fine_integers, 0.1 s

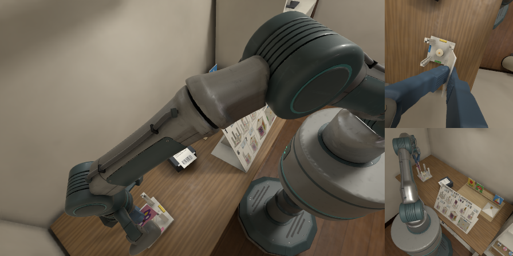R 404 589 265, -1 0 -100, -100 6 1, 2. Base. Camera 178 533 823, 44 -40 -80, -76 -65 -9
40397,58895,26522,21529,-22810,-114,158,0,0,0

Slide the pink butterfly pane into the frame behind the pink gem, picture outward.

40407,58924,25760,21528,-22808,-109,0,3,-3,-2
